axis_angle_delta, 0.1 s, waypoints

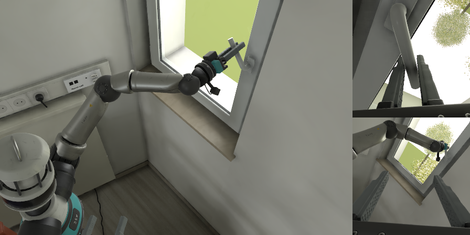R 255 -83 1529, 16 99 -7, 90 -11 41, 80. L 604 493 1594, 71 70 11, -52 62 -58, 20. Camera 426 -289 2235, -2 59 -80, 100 4 0

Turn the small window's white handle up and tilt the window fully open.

right position: 0.2 -0.1 0.0; rotation: 0.63 0.68 0.37 0.1
left position: 2.1 -2.1 1.7; rotation: 0.74 0.67 -0.04 18.8; gripper: 0.0
